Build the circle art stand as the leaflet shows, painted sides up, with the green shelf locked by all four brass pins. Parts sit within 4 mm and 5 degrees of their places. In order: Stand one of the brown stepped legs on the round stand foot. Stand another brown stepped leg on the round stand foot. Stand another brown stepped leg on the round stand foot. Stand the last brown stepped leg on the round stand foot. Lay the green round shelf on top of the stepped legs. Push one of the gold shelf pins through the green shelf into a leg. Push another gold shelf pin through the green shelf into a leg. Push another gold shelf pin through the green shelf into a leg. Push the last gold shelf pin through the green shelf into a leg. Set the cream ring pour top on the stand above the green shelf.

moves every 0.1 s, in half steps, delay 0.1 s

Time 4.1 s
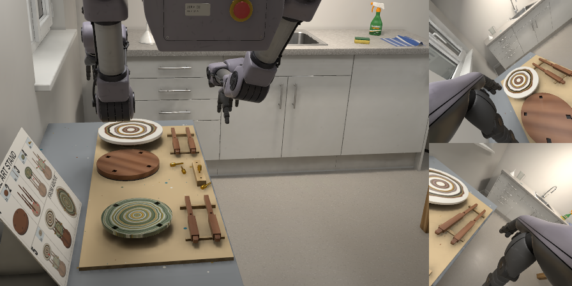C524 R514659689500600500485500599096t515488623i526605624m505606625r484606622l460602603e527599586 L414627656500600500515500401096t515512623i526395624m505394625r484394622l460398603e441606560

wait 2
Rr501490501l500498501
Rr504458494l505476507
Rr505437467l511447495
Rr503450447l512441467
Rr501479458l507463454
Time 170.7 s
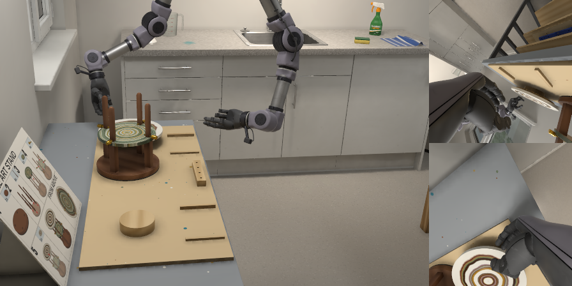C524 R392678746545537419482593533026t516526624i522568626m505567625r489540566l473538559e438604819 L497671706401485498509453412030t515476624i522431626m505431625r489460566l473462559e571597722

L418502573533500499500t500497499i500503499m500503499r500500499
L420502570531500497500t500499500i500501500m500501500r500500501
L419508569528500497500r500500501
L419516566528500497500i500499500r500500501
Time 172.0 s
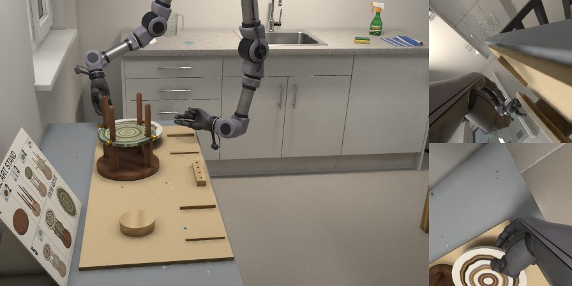C524 R392678746545537419482593533026t516526624i522568626m505567625r489540566l473538559e438604819 L469682730401490493509488401026t515473624i522433625m505433625r489460566l473462559e540609731

R503500503 L506466503
R506500503500504500500 L501456493492504500500
R506500503500504500500 L487456479479508498500
R504500501500504500500 L479464467470512498500
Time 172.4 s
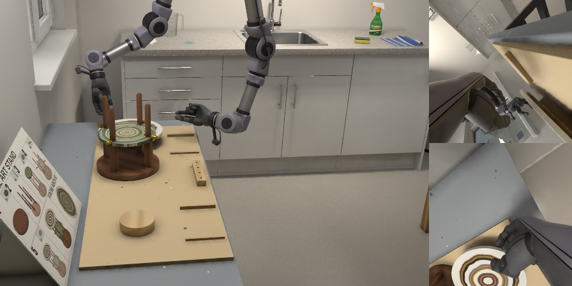C524 R392678747543537418483593533026t516526624i522568626m505567625r489540566l473538559e439605820 L470677730401490494508486401026t515473624i522433625m505433625r489460566l473462559e548607735

R504502504500504500500 L480480466467514498500
R506502506500506500500 L482492467466516497500
R507500504500506500500 L482498467463516497500
R507498504500506500500 L483502469465514498500
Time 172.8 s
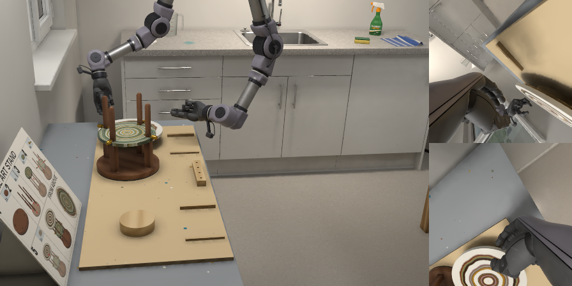C524 R393678748540537416484593534026t516526624i522568626m505567625r489540566l473538559e442606822 L465672723401493508496461408026t515473624i522433625m505433625r489460566l473462559e554605730

R506500506500506500500 L482502467466514497500
R507500507500506500500 L482502465465516496500
R508500506500506500500 L482502465465516496500
R508500506500506500500 L482502467465514498500
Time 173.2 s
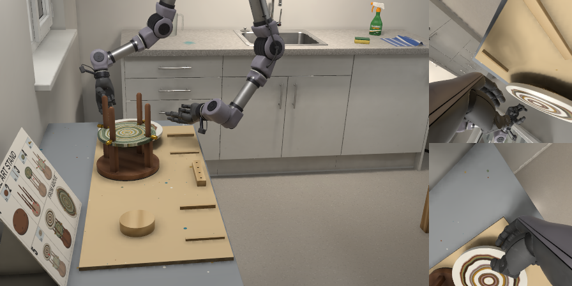C524 R394678749537538415485593535026t516526624i522568626m505567625r489540566l473538559e444606823 L462672718402497518487441420026t515473624i522433625m505433625r489460566l473462559e554605725

R508500506500506500500 L482504467465514498500
R507500504500506500500 L483504466465514498500
R507500504500506500500 L482504465466516497500
R506500506499506499500 L480504466466514497500
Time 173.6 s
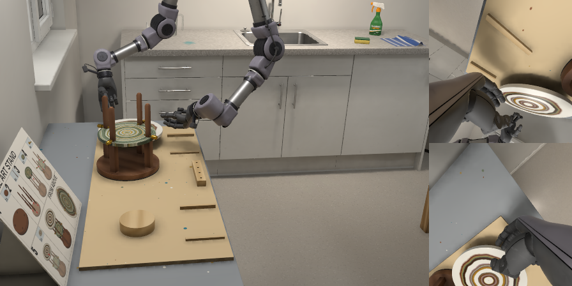C524 R396678750533538414487593535026t516526624i522568626m505567625r489540566l473538559e447607825 L458674711404504528479424439026t515473624i522433625m505433625r489460566l473462559e553605720

R504500504500506500500 L483504466465514496500
R507500504500506500500 L485504467463514497500
R507500504 L483504466465514498500
R504500504500504500500 L483504466466514497500
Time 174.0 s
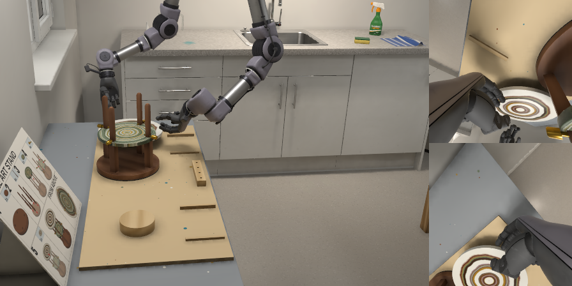C524 R397678750529538412488593536026t516526624i522568626m505567625r489540566l473538559e449608827 L455675704408514536472411463026t515473624i522433625m505433625r489460566l473462559e552605715

R503500503500504500500 L485506467466514497500
R506500503500504500500 L483504466463516497500
R504500504500504500500 L485506467465516496500
R504500504 L486504469469514497500
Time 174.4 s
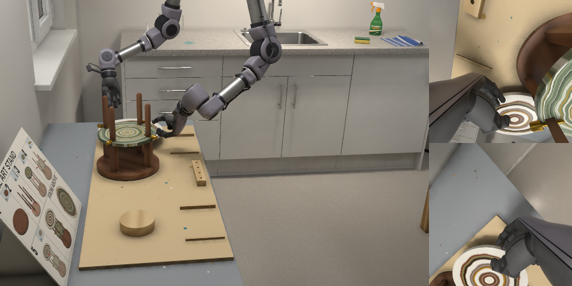C524 R398678751527538411489593536026t516526624i522568626m505567625r489540566l473538559e451608828 L452676697412525541468406490026t515473624i522433625m505433625r489460566l473462559e549605711

R503500503500502500500 L487504473472512497500
R503500503500504500500 L492504480476508498500
R503500503 L493502484482506498500
L496500490490504499500
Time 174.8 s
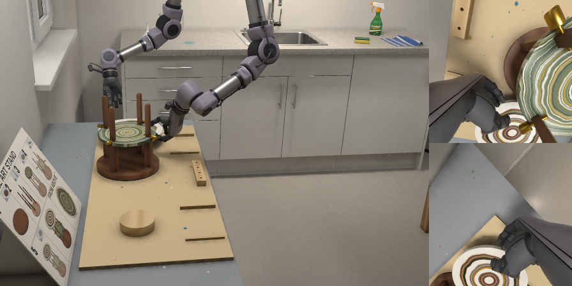C524 R398678752525538411490593536026t516526624i522568626m505567625r489540566l473538559e453608829 L449678692417535542467406513026t515473624i522433625m505433625r489460566l473462559e547606709

hold
hold
hold
hold
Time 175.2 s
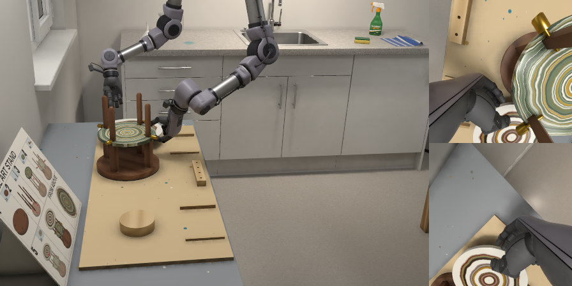C524 R399678752524538411490593536026t516526624i522568626m505567625r489540566l473538559e453608829 L449678691417538542467407517026t515473624i522433625m505433625r489460566l473462559e547606709

hold
hold
L500500503
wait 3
R501522499 L500522500
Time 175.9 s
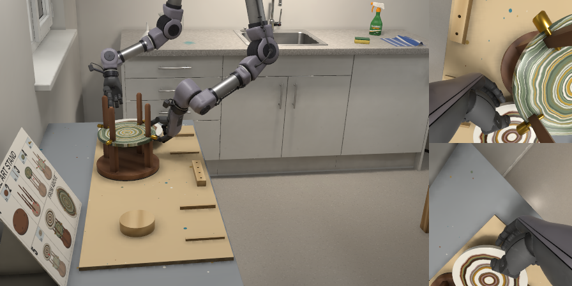C524 R399678752524538411490593536026t516526624i522568626m505567625r489540566l473538559e453608829 L449678691417538542467407517026t515473624i522433625m505433625r489460566l473462559e547606709

R501544499 L500544500
R506556494 L496556504
R510552490 L491552508
R518538479500502500500 L483538520
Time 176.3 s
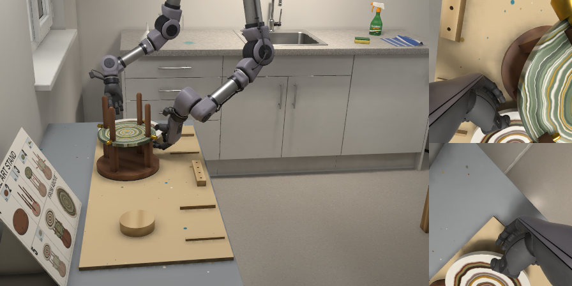C524 R400686751525537411490593536026t516526624i522568626m505567625r489540566l473538559e451608826 L448686691417537542467407517026t515473624i522433625m505433625r489460566l473462559e543607710

R526520469 L474520531
R526506466 L473506532
R520502475 L480502525
R513500485 L487500515
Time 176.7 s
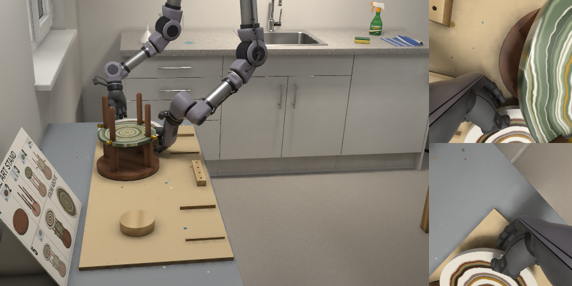C524 R404690745524537410491593536026t516526624i522568626m505567625r489540566l473538559e452609821 L443690697417537542467407517026t515473624i522432625m505433625r489460566l473462559e537608714

hold
hold
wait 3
Rt499502500i500496500m500496500 Lt500497500i500503500m500504500
Rt499504500i499494500m500495500 Lt500495500i500504500m500505500
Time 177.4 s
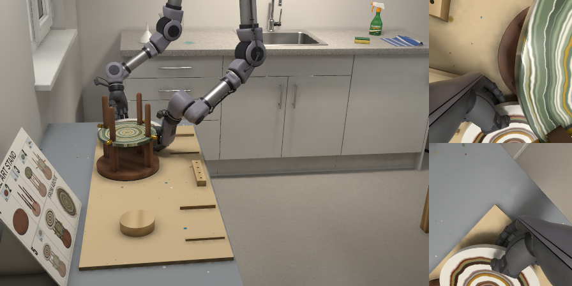C524 R405690744524537410491593536026t516526624i522568626m505567625r489540566l473538559e454609820 L442690698417538542467407517026t515473624i522432625m505433625r489460566l473462559e536609715

Rm500495500 Li500504500m500505500
Rt500504501i499494500m500494500 Lt500496500i500505500m500505500
Ri499494500m500499500 Lt500496500i500504500m500505500
Rt500504500i499494500m500500499 Lt500496500i500505500m500506500
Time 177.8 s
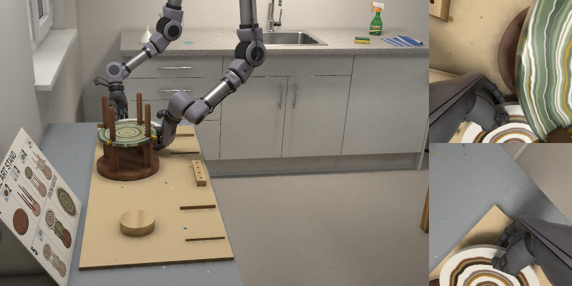C524 R405690744524538410491593536017t515530624i522561626m505563626r489540566l473538559e454609820 L442690698418538542467407517016t515468624i522437625m505438626r489460566l473462559e536609715

Rt500506500i500498500 Lt500498500i500505500m500506499
Rt500506499i500499499 Lt500501500i500503500m500507499
Rt501506498i499493498m500496499 Lt500492498i500503499m500505498
Rt502518493i499485495m500489496r500500498l500500498 Lt502478492i499509496m500510494r500500498l500500498
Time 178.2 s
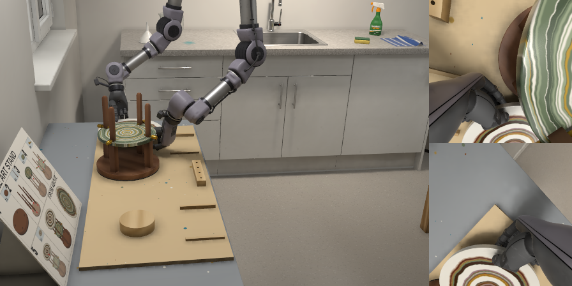C524 R405690744524537410491593536012t515534625i522560626m505564626r489540566l473538559e454609820 L443690698418538542466407517011t515468625i521441626m505442627r489460566l473462559e536609715

Rt504529487i498479492m500483493r500500497 Lt504467485i499515494m500516491r500500497
Rt504533484i498479491m500482491r500500497l500500497 Lt505466483i499517492m500518490r500500497l500500497
R500490503r500500497 L499490504t505467484r500500497
R500472508m500482491r500500497l500500498 L499474510r500500497l500500498
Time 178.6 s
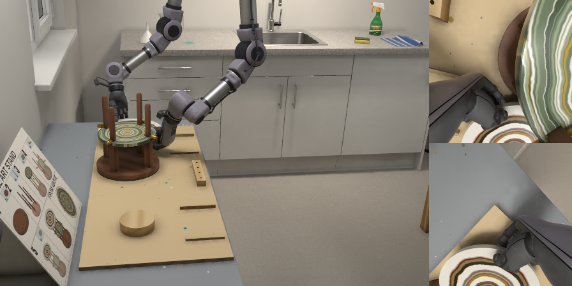C524 R405690744524538410491593536009t514536624i521557626m505563626r489540563l473538556e454609820 L442690698418538542467407517007t515464624i521442625m505442626r489460563l473462557e536609715

R498452521r500500497l500500498 L497454523r500500497l500500498
R494436540t505531485r500501497l500500498 L496436541r500499497l500500498
R494420542t505531485i498476490m500485493r500501497l500501498 L493420544
R496406530 L494406528i499518492r500499498l500499498
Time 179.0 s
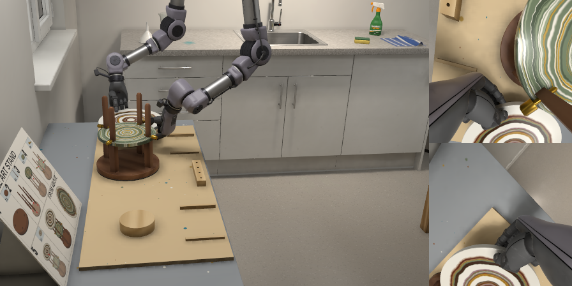C524 R405680750524538411491592537007t514537624i521558626m505560624r488541559l473538554e457609827 L442680704418538542466407518007t515463624i521441625m505442626r488459559l473462554e541608718

R497394508 L497394508
R499390501r500501499l500501498 L499390501501500501500r500499498l500499498
R499388501 L497386500
R499392499 L497390500
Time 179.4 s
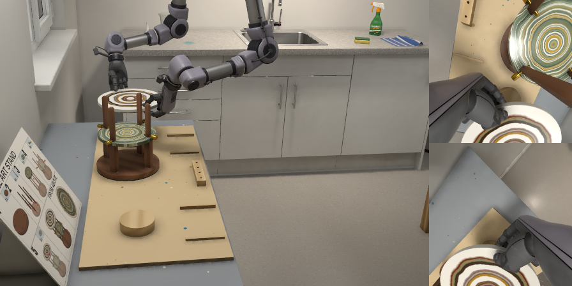C524 R405658753523538410491593537007t514537624i521558627m505559624r488542557l473539552e460609836 L442659707418538542466407517007t515463624i521441625m505442626r488458557l473461552e548607720

R497390497t506532484r500501499l500501499 L497388497r500499499l500499499
R499396499 L499394499
R499406499 L499404499
R499418499 L499418499
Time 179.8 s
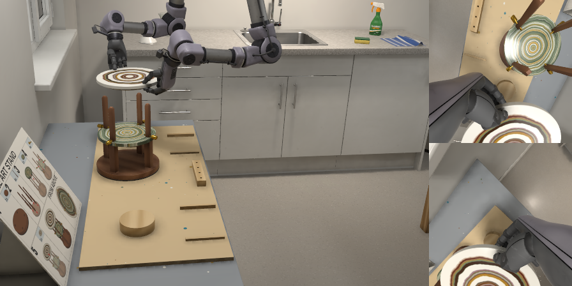C524 R405636753523538410491593537007t514537624i521558627m505559624r488543556l472540551e457607840 L442636707417538542466407517007t515463624i521441625m505442626r488457556l472460551e550606714

R499444499 L499442499
R497472500 L497470500
hold
Ri498476489m500487494
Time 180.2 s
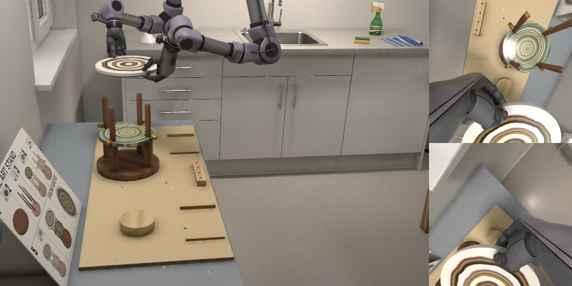C524 R404626753524538410491593536007t514537624i521558627m505559624r488543556l472540551e452607840 L442627707418538542467407517007t515463624i521441625m505442626r488457555l472460551e549605708

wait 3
L499498499
hold
hold
L499500499
hold
B501501500
B505506505
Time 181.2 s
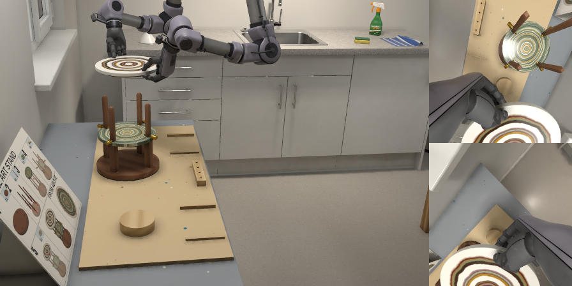C524 R404627753524537410491593536007t514537624i521558627m505559624r488543556l472540551e452607840 L441627706418537542467407517007t515463624i521441625m505442626r488457555l472460551e548605708

B514515513
B523527522
B532537529
B538544535
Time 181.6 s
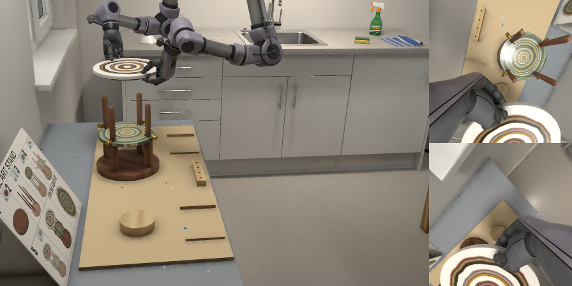C524 R404626739528537411489593536007t514537624i521558627m505559624r488543556l472540551e449607831 L443627694416537539466407516007t515464624i521442625m505442626r488457555l472460551e549605702

Lt506469485 B541548538
B540547538
Ri498475488m500488495 B537544536
B532538530
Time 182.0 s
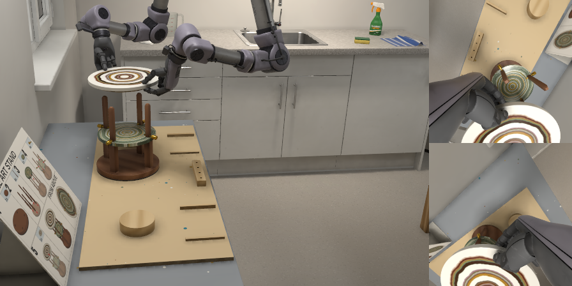C524 R405626698538537415485593534006t515537624i521558627m505559624r488543556l472540551e438607793 L449627659412537528464407512007t515464624i521442625m505442626r488457555l472460551e554605678

B524529523
B515517514
hold
hold
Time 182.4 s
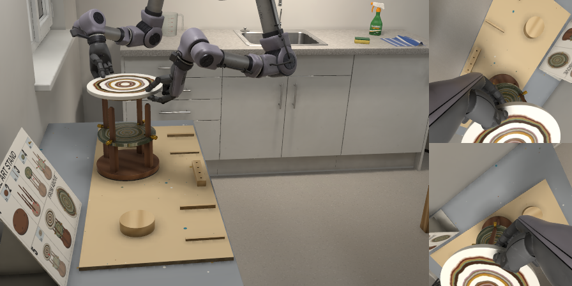C524 R407626682542537417483593533006t515537624i521558627m505559624r488543556l472540551e436607779 L453627645410537524464407510007t515464624i521442625m505442626r488457555l472460551e557605669

hold
hold
hold
hold
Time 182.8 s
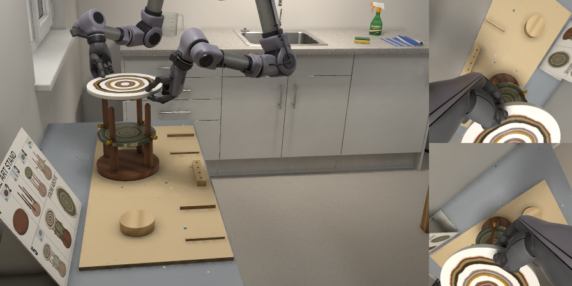C524 R407627684542537417483593534006t515537624i521558627m505559624r488543556l472540551e435607779 L453627646410537524464407510007t515464624i521442625m505442626r488457555l472460551e557605670

R500516497499500501500 L501516499497500503500
R500532494496498504500 L501530496496498504500
R501536496 L503536497
R499528499 L500528500
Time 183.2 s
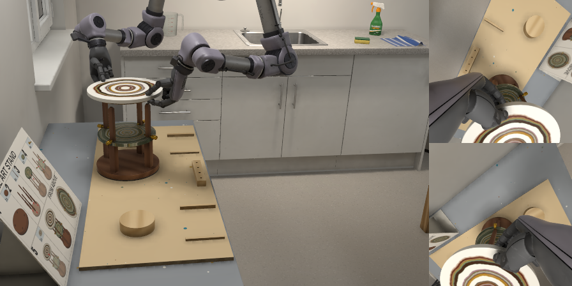C524 R407631683542537417482593532006t515537624i521558627m505559624r488543556l472540551e437607779 L453631645410536523465407511007t515464624i521442625m505442626r488457555l472460551e558605672

R497520500 L499520499
R500514500 L500512500
R500508500 L500508500
R500506500 L500506500
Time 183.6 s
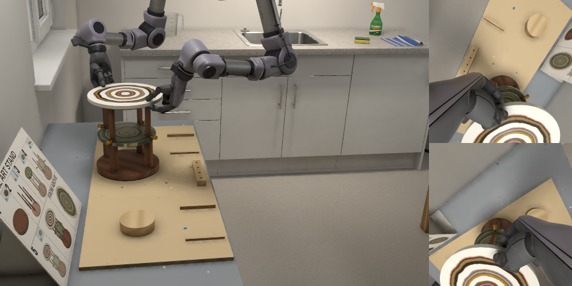C524 R407635683542536417482593532006t515536624i521558627m505559624r488543556l472540551e439607779 L453635645410536523466407512007t515464624i521442625m505442626r488457555l472460551e559605674

R500508500 L500508500
R499508499 L500508500
R500508500 L500508500
R500506500m500489496 L499506499
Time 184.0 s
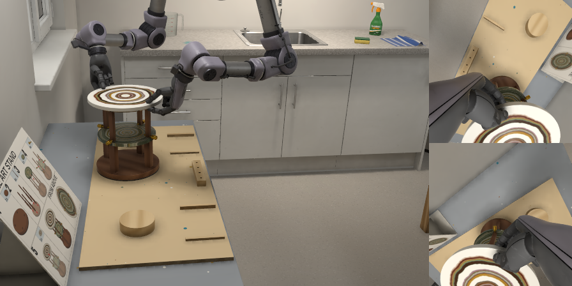C524 R407637683542537417482593532006t515536624i521558627m505559624r488543556l472540551e439607779 L453637646410536523466407511007t515464624i521442625m505442626r488457555l472460551e559605675

R500504500
hold
L500500500
hold
R500502500t505525490i498481492m500492497 L500502500t504476490i499514495m500513494
Rt501509497i499493498m500497499 Lt501491497i500505498m500505498
Rt499500500i500501500m500501500 Lt500501500i500499500m500499500
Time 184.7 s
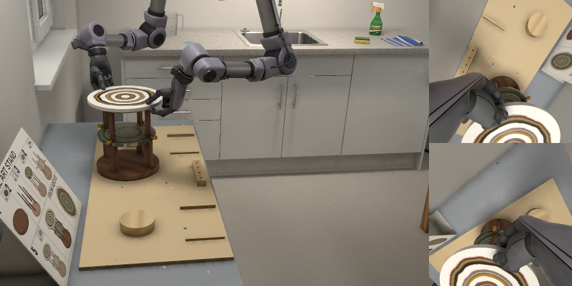C524 R407637683542537417482593532008t515535624i521557627m505558625r488543556l472540551e440607779 L453637645410536523466407512008t515465624i521442625m505442625r488457555l472460551e559605675

Rt500500499
Ri500501500m500501500 Li500499500m500499500
Rt500500499i500501500m500501500 Lt500500499i500499500m500499500
Rt500499500i500503500m500503500 Lt500502500i500497500m500497500
Rt500495500i501507499m500507500r500499503l500499502 Lt500506500i501494500m500493500r500501503l500501502
